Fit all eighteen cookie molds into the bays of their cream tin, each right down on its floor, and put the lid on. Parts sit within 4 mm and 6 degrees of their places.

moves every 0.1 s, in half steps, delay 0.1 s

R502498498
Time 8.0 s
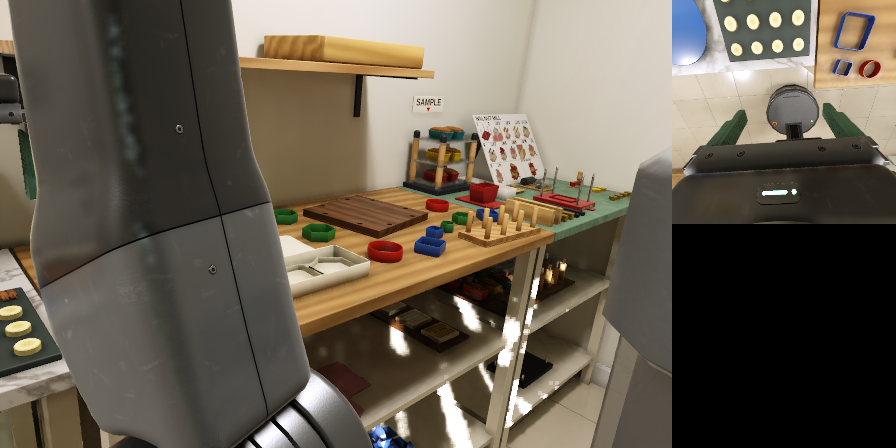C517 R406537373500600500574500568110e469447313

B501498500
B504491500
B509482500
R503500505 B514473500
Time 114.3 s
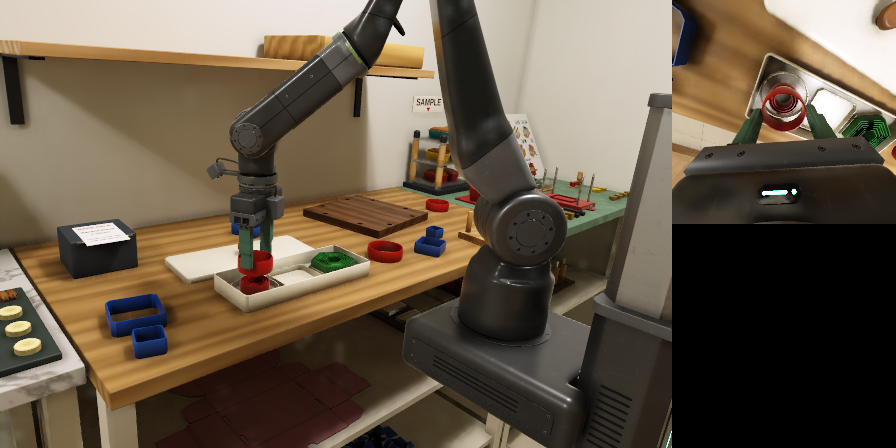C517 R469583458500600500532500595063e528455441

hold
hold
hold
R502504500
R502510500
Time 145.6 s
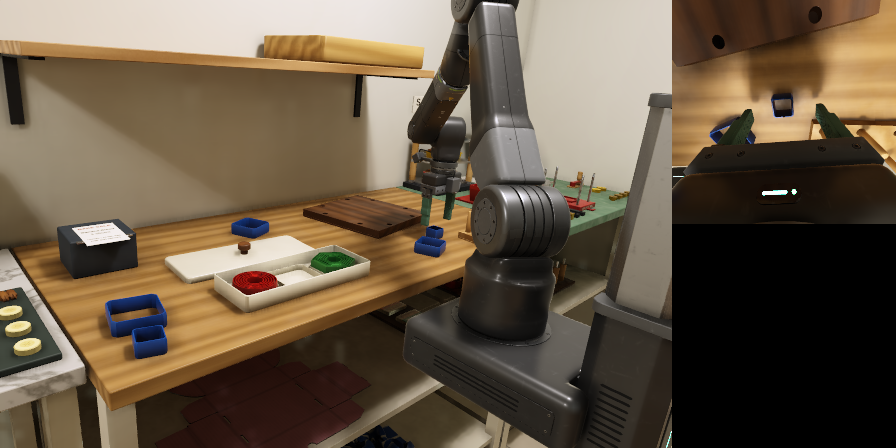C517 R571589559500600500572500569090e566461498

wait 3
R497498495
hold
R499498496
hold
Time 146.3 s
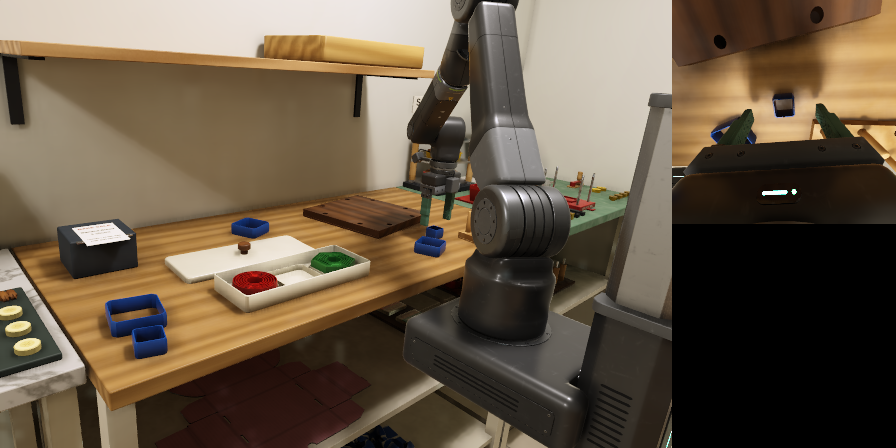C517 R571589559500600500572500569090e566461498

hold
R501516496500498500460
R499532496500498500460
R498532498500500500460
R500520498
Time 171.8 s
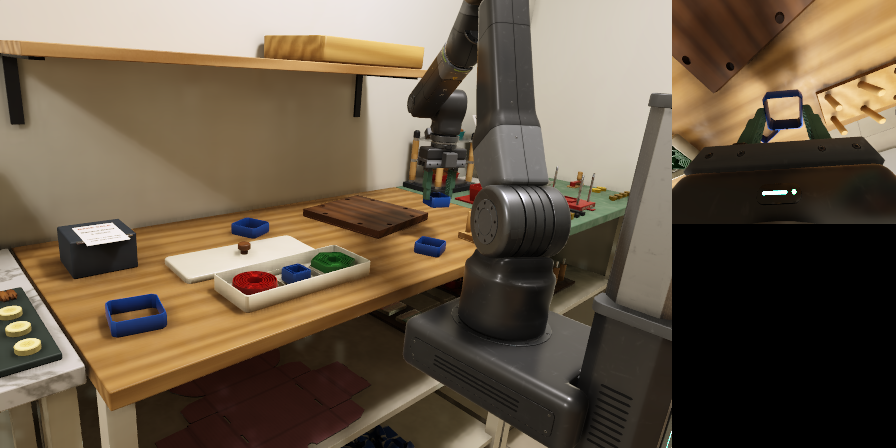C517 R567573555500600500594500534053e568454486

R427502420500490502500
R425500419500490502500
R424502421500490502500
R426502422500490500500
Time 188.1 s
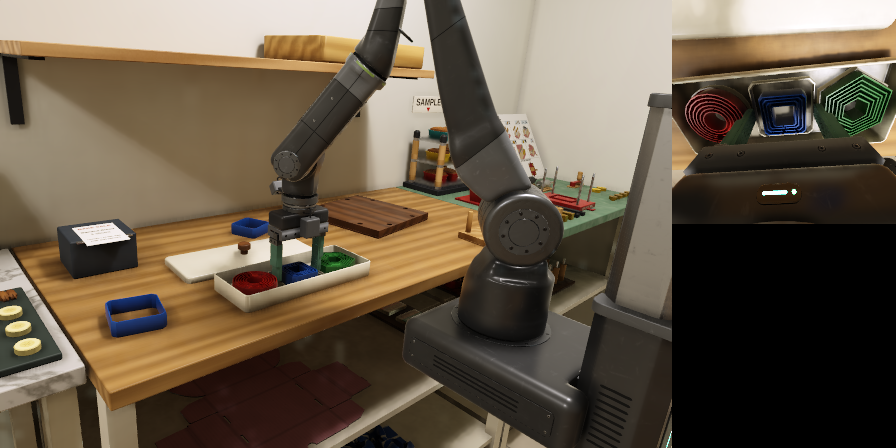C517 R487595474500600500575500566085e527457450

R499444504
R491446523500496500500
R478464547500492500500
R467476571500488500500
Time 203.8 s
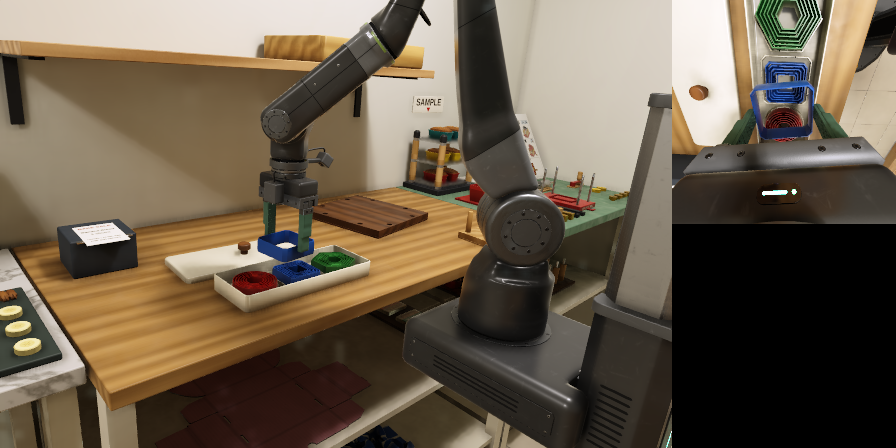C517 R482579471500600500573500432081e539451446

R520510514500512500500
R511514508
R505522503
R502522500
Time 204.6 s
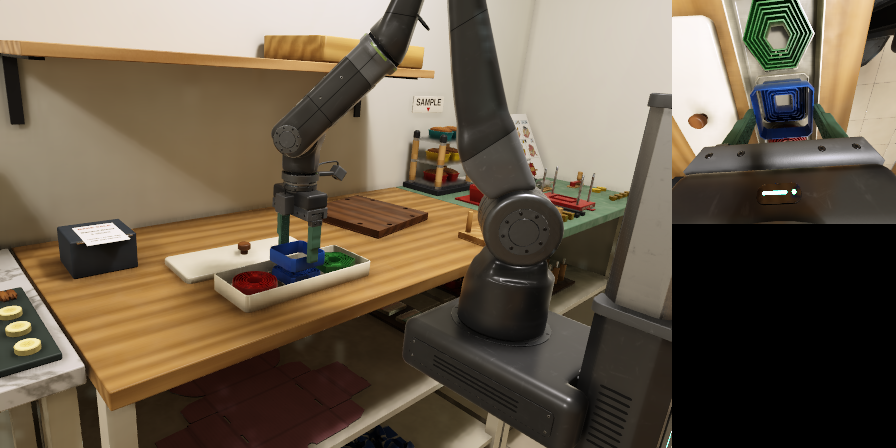C517 R487585474500600500566500425081e536452448

hold
R500504500
R500512500
R500520500
R502522500
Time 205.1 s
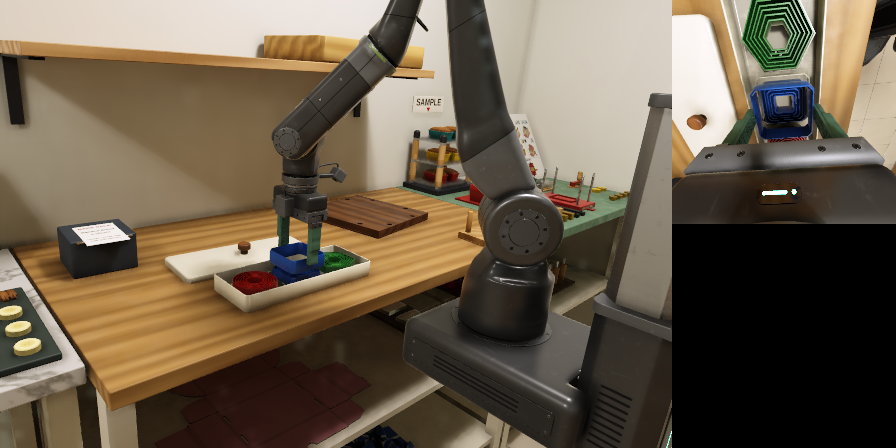C517 R486586474500600500566500425081e535453449

R502522500
R502520500
R502520500
R502518500
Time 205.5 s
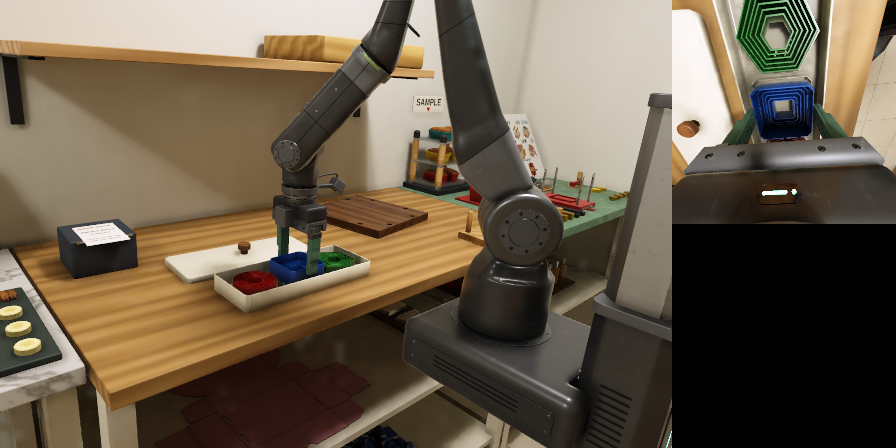C517 R486591474500600500566500425081e530455449

R502516500
R502512500
hold
hold
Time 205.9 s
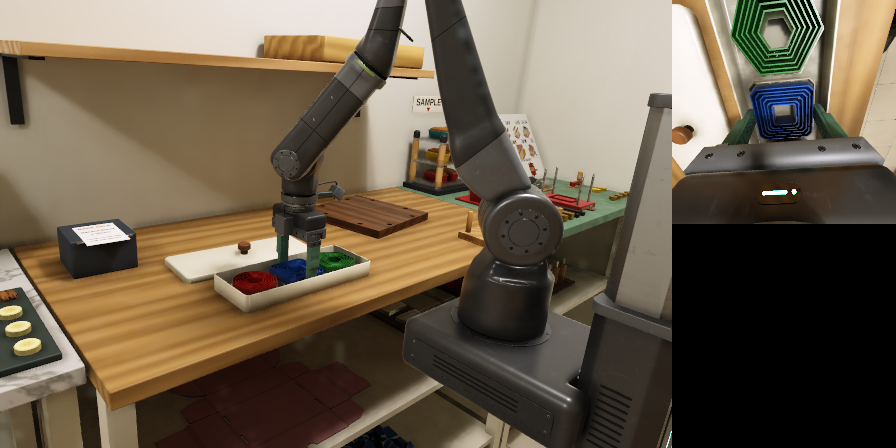C517 R486595474500600500566500425081e527457450

R502500500500500500510
R502500500500500500506
hold
hold
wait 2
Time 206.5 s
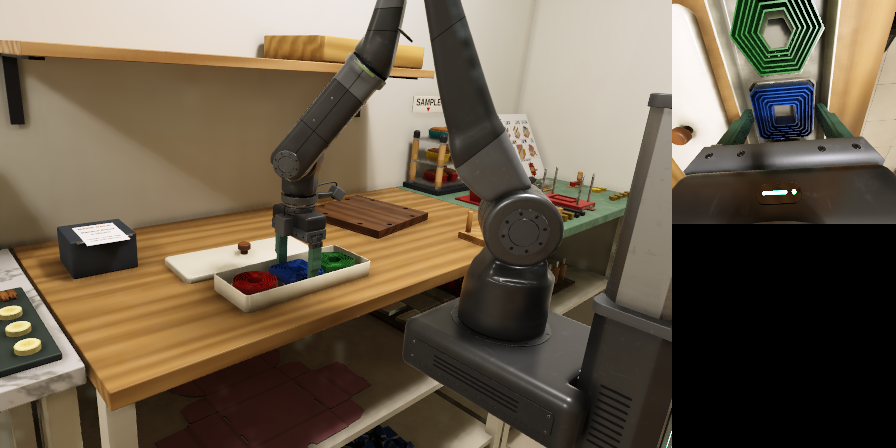C517 R486595474500600500566500425090e527457450

hold
hold
R502470498
R500444500500498500500
R497452505500490500500
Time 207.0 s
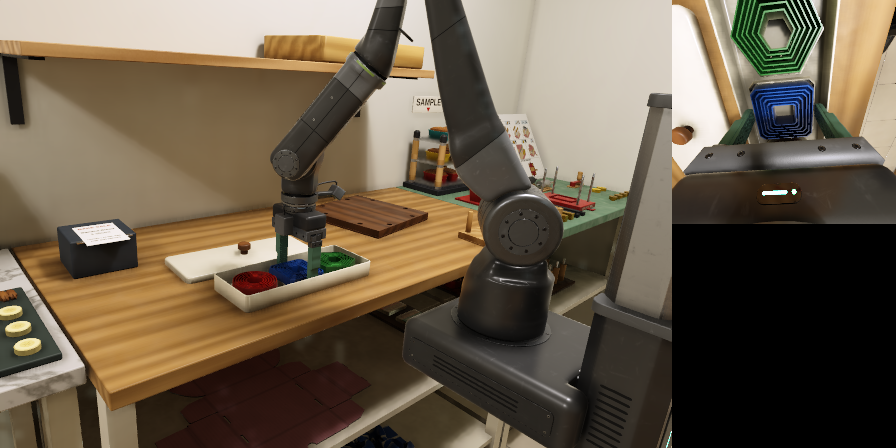C517 R486593474500600500566500425087e529456450

R489474512500482500500
R480484518500474500500
R478484520500468500500
R477486522500464500500
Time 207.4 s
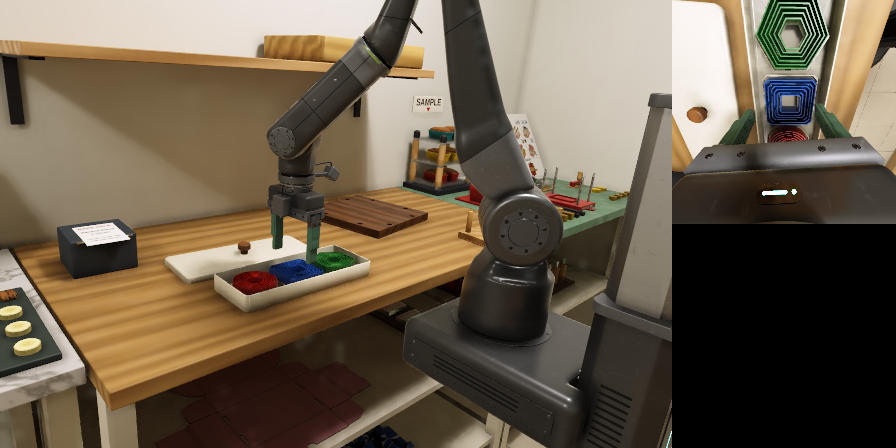C517 R484585476500600500575500434087e533453450

R477488522500462500500
R477490522500462500500
R477492522500464500500
R477492524500464500500
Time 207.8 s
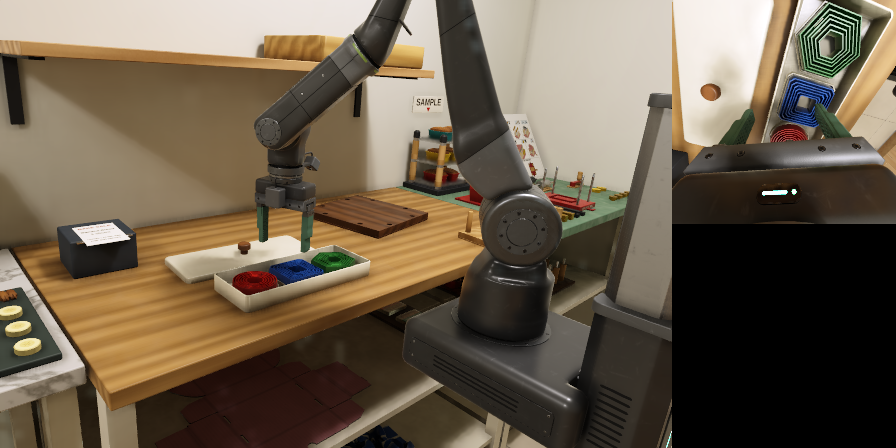C517 R479583481500600500590500457087e532454452

R477492524500464502500
R477494522500464502500
R477496522502464500500
R475496521502464500500
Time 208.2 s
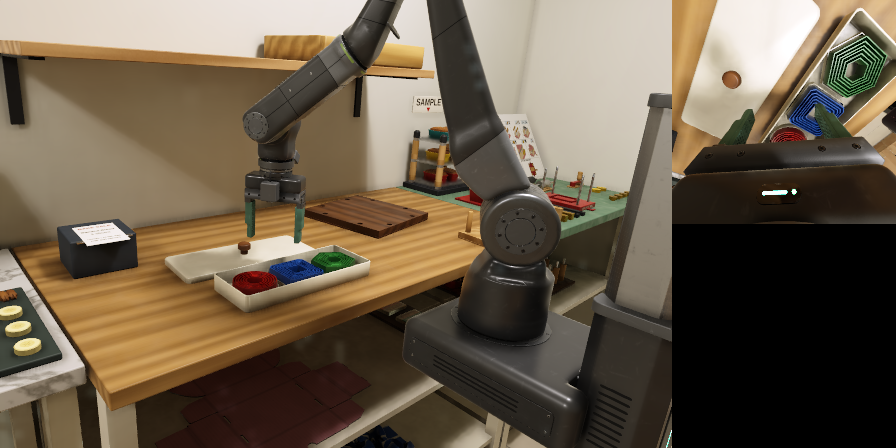C517 R473582486500600500599500483087e529456454

R475496521500462500500
R477498522500462500500
R477500522500464500500
R477500522500464500500
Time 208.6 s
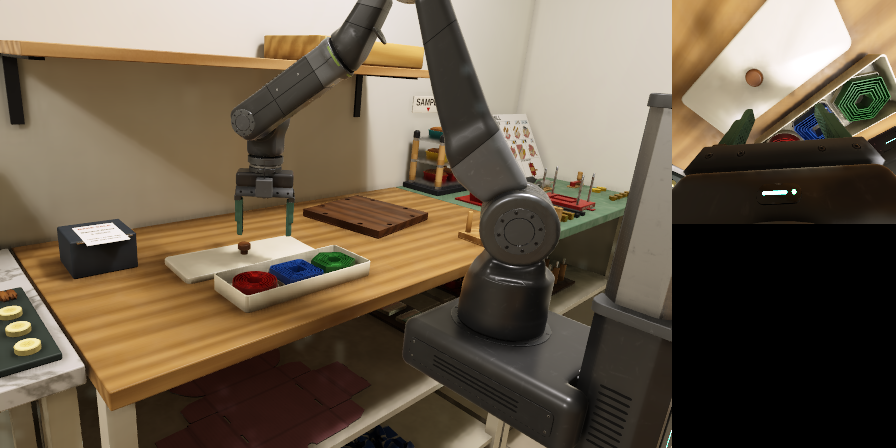C517 R467581491500600500599500512087e525459457

R477500522500464500500
R477504522500464500500
R477506522500464500500
R479506520500466502500
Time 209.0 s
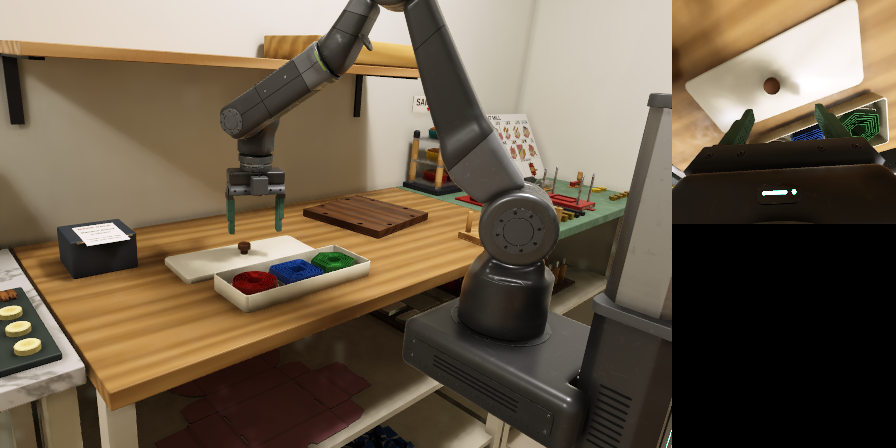C517 R462582496500600500592500538087e521462459

R482506517500470502500
R485506513502476500500
R490508510502482500500
R497514505
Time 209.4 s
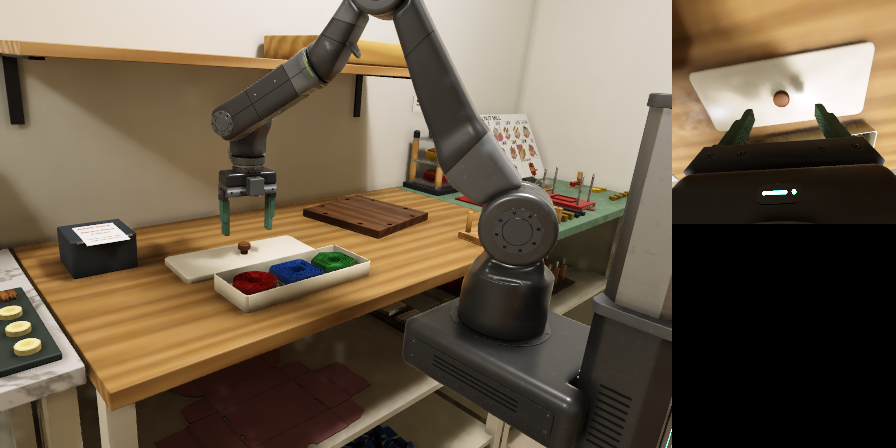C517 R458584500500600500581500558087e517465462

R502518502
R502514498
hold
hold
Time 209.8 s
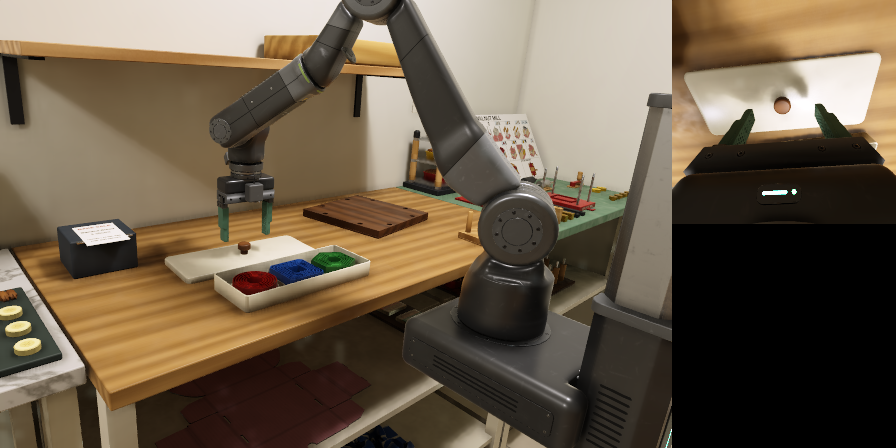C517 R457587501500600500579500561087e515466463

hold
R500508500500498500463
R498518500
R498528498
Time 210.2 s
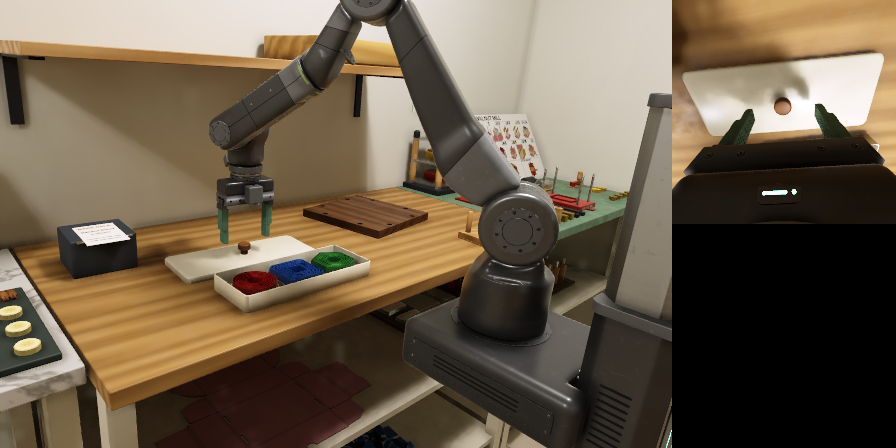C517 R457589501500600500578500562087e514467463

R500532498
R504528499
R502518500
hold
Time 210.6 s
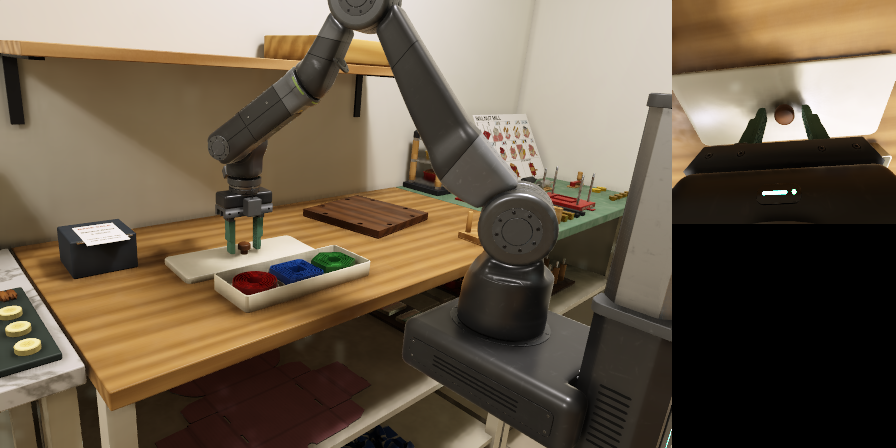C517 R456595500500600500578500562050e511470464

hold
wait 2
R504500501500500500470
hold
hold
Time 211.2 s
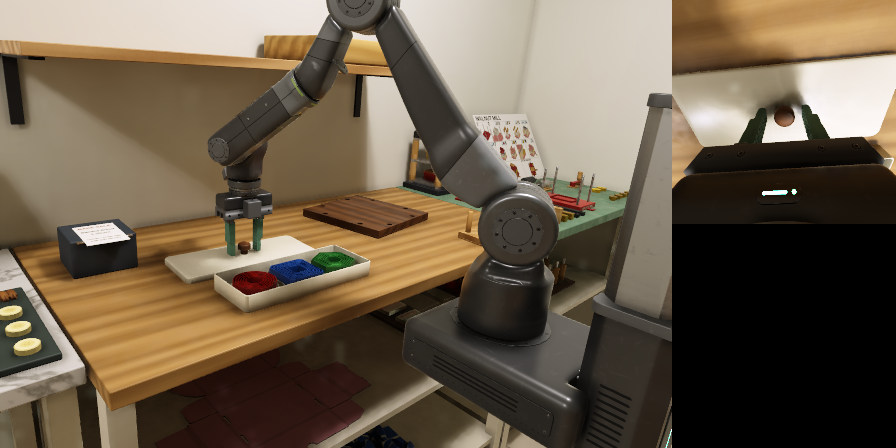C517 R456596501500600500578500562050e510471464

R502498498
hold
hold
hold
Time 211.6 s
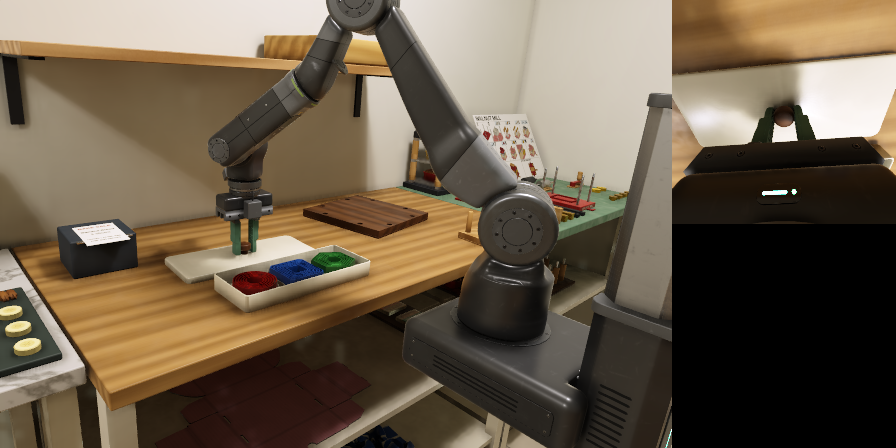C517 R456596501500600500578500562027e510471464

R502498500500500500493
R502498500500500500504
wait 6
R502472498
R505448497
R517444487
R533452476500498502500
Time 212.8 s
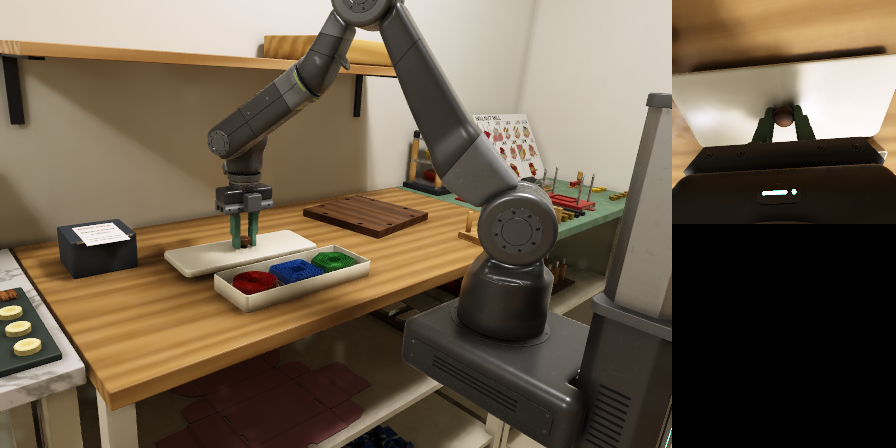C517 R456591500500600500578500562027e513468463

R551458461
R563460452500496500500
R568466447
R568474447498496500500
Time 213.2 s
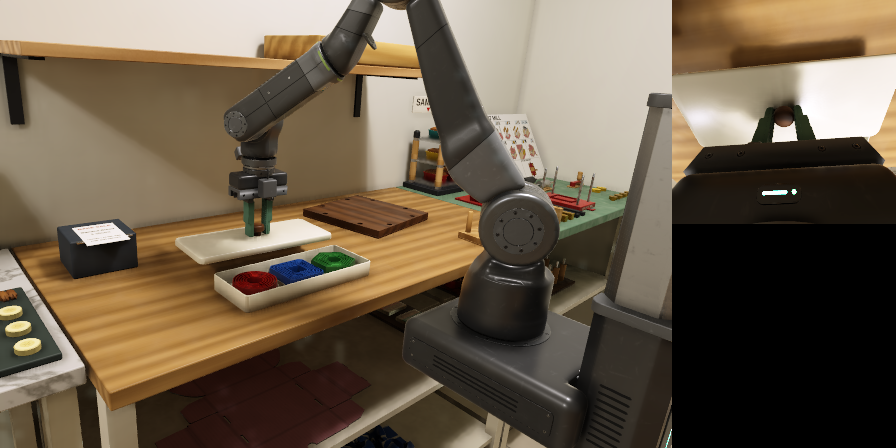C517 R466581493499600500577500563027e524459457

R561484451498496500500
R553490460
R541496470500498500500
R527502479
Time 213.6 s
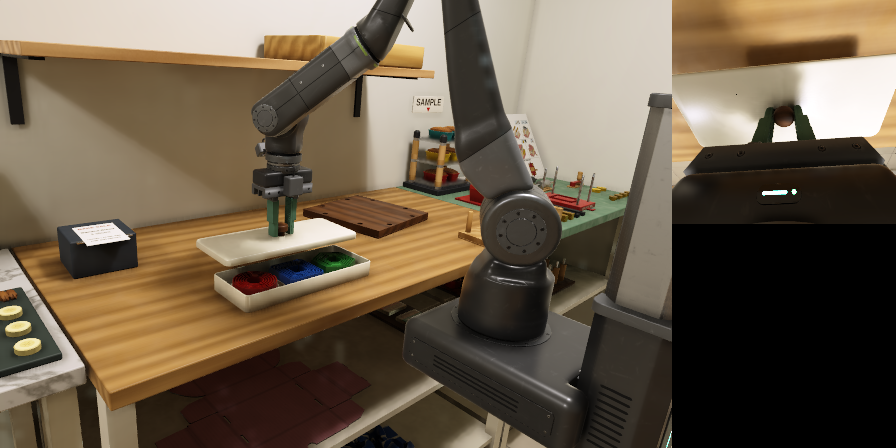C517 R479578482500600500576500565027e535453451

R515512489
R505520497
R502520500
R502514500
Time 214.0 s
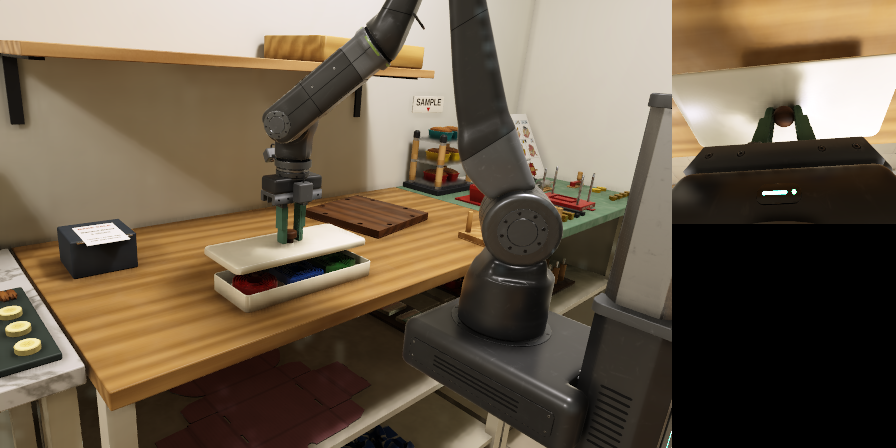C517 R482581479500600500575500566027e536452450

hold
hold
hold
R513504486
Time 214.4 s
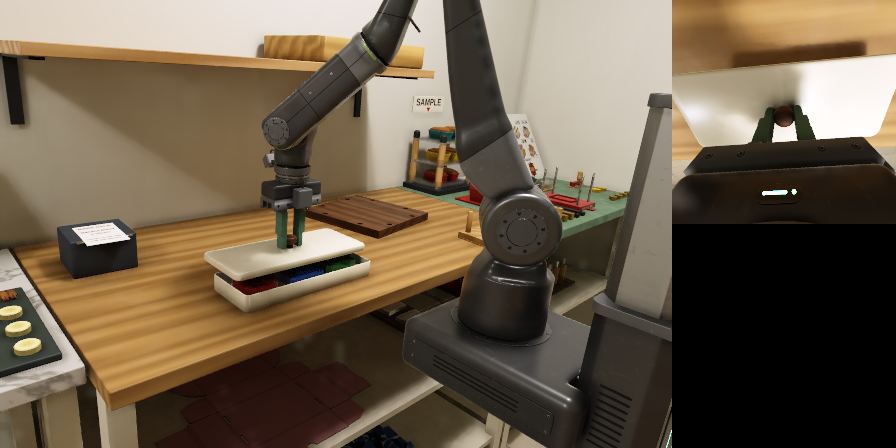C517 R482583479500600500575500566027e535453450

R524510474
R526510475
R520508484
R510508492
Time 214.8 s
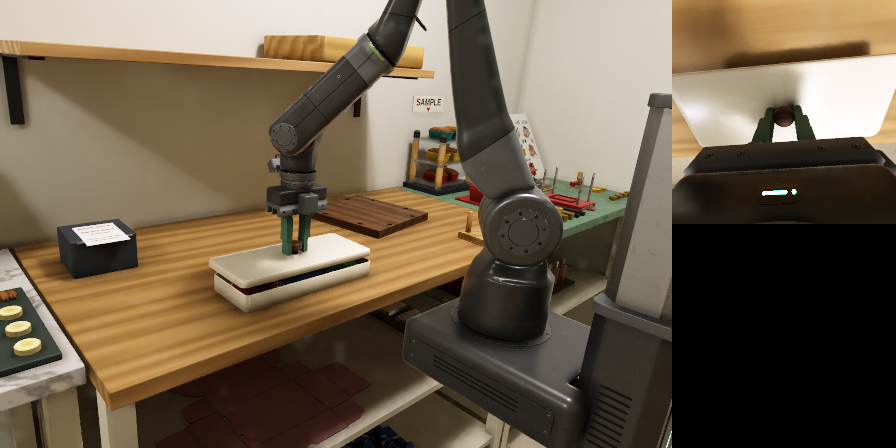C517 R486585475500600500575500566027e536452449

R503510496
R500512500
R502512500
R502512500
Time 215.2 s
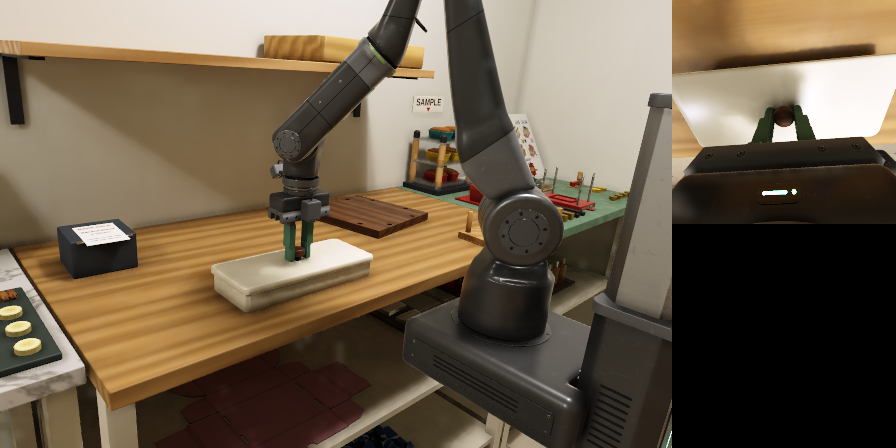C517 R487587474500600500575500566027e534453449

R502512500
R502508500
hold
hold
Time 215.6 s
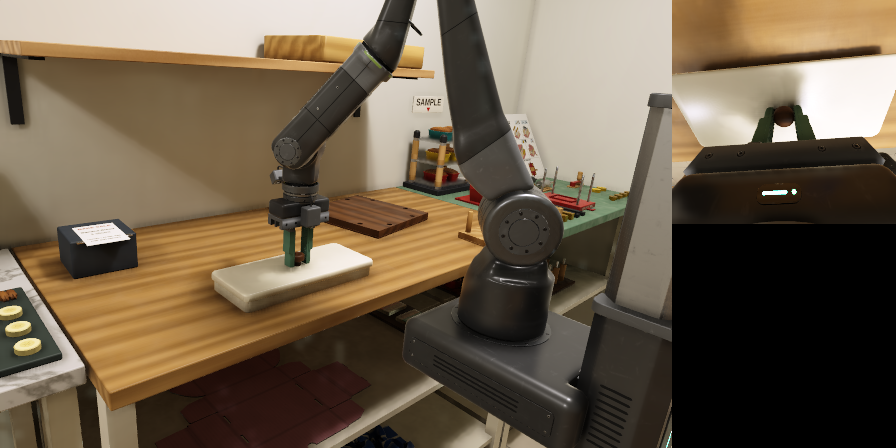C517 R487590474500600500575500566027e532454449

R502502500500500500521
hold
hold
hold
hold
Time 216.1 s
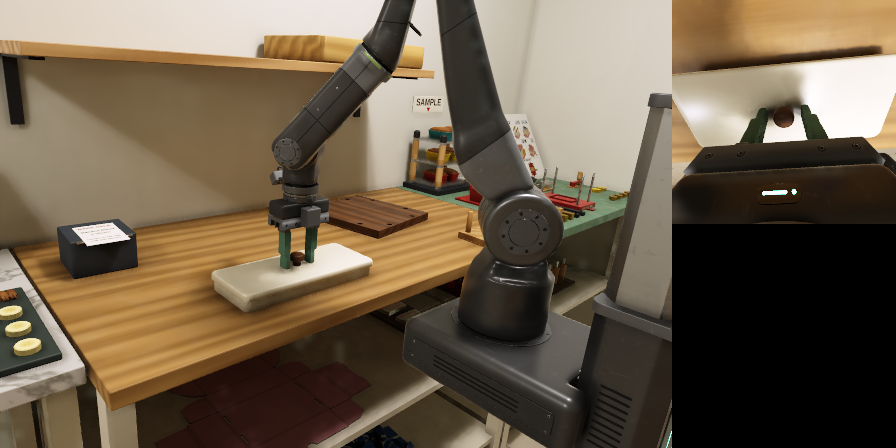C517 R487590474500600500575500566048e531454449

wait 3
R502468498
R505438497
R515424485
R528424471
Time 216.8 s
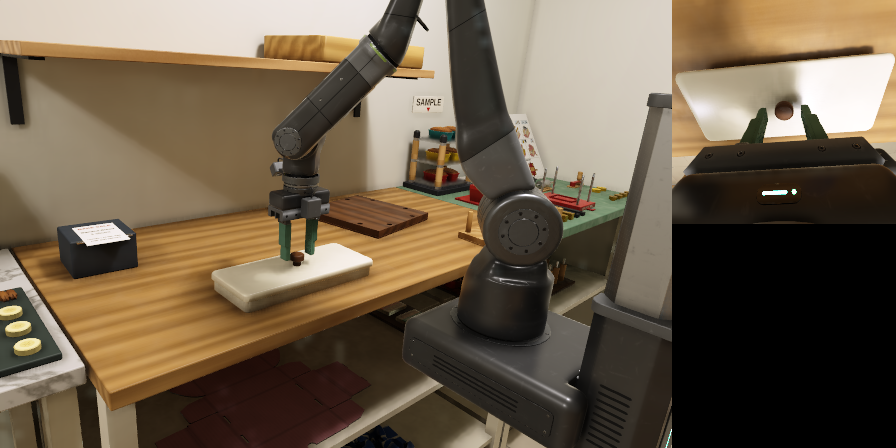C517 R487584474500600500575500566048e537452448

R541432457
R547446450
R549464449
R549476449
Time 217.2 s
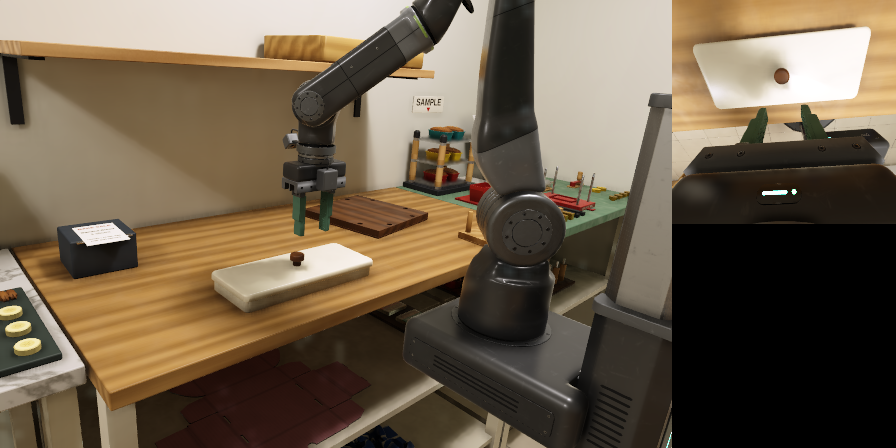C517 R494569465499600500575500566048e557446443

R545484452
R539488457
R531494468
R523498478
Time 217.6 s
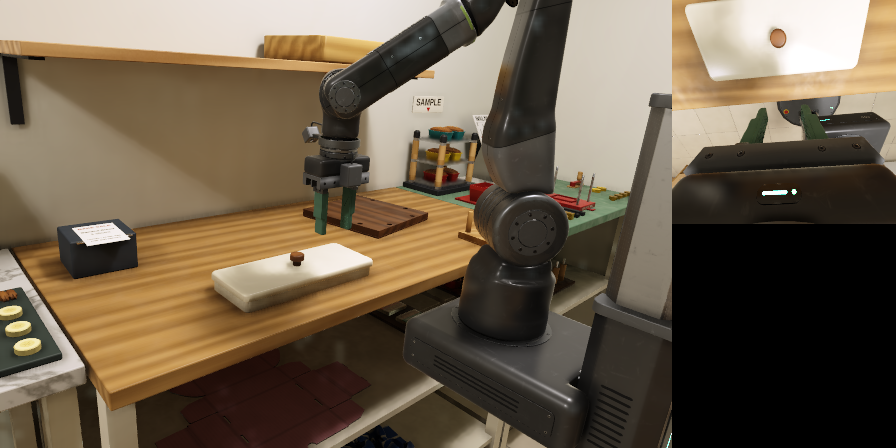C517 R504565455500600501575500566048e571444440

R511500488
hold
hold
hold
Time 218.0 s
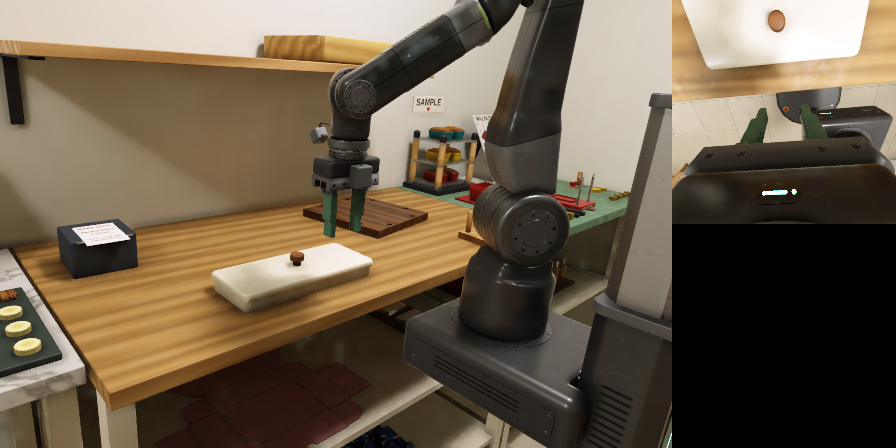C517 R507565451500600500575500566048e574444440

hold
hold
hold
hold
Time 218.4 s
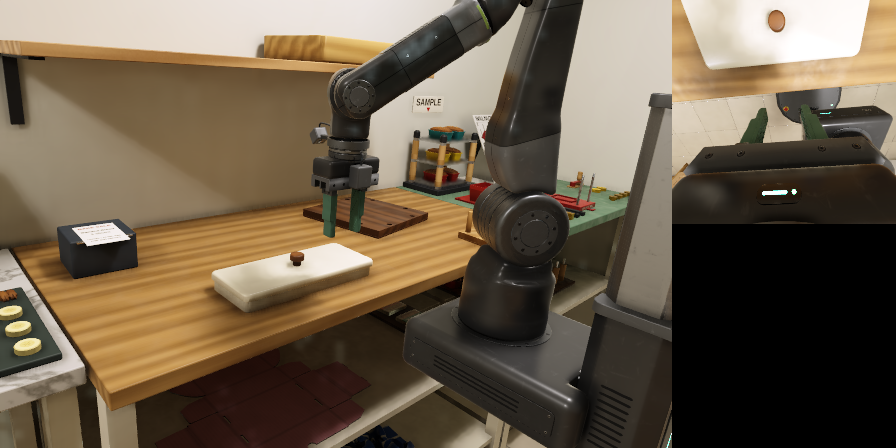C517 R507565451500600500575500566048e574444440

hold
hold
hold
hold
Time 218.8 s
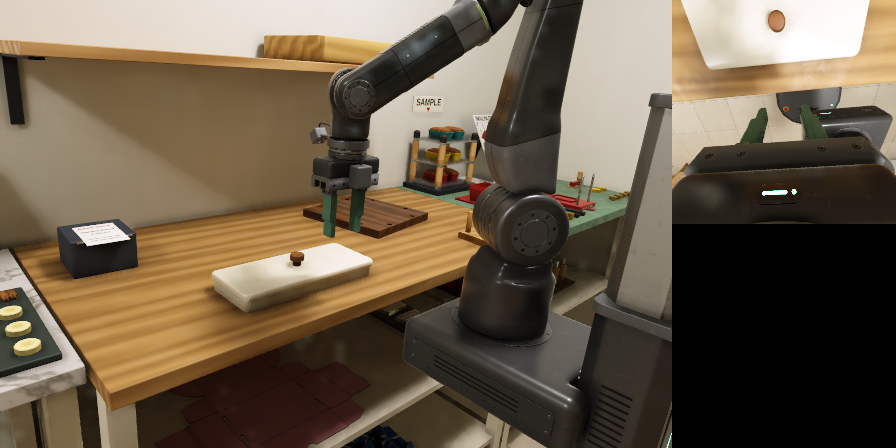C517 R507565451500600500575500566048e574444440

done
